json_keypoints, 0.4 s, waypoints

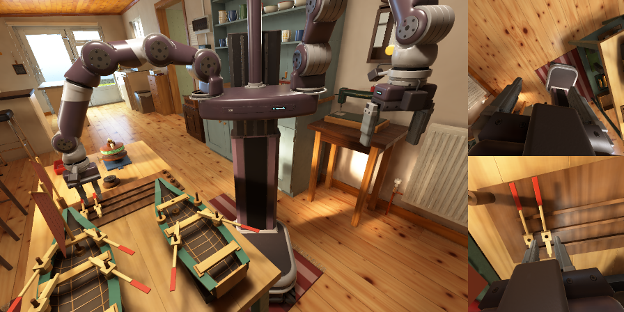R 293 -602 70, 0 0 -100, -65 76 0, 32. L 404 287 310, 0 0 -100, 0 -100 0, 94. Base. Camera 872 -42 519, -89 -7 -46, -4 100 -6
{"right": {"points": [293.3, -601.8, 190.3, 310.2, -621.8, 70.3, 276.4, -581.9, 70.2]}, "left": {"points": [404.5, 286.6, 429.7, 404.3, 229.6, 309.6, 404.3, 343.6, 309.7]}, "base": [0.0, 0.0, 0.000]}

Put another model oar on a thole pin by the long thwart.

{"right": {"points": [292.6, -600.0, 152.8, 309.5, -620.0, 32.8, 275.7, -580.1, 32.8]}, "left": {"points": [404.4, 286.7, 429.6, 404.2, 229.7, 309.7, 404.3, 343.7, 309.6]}}
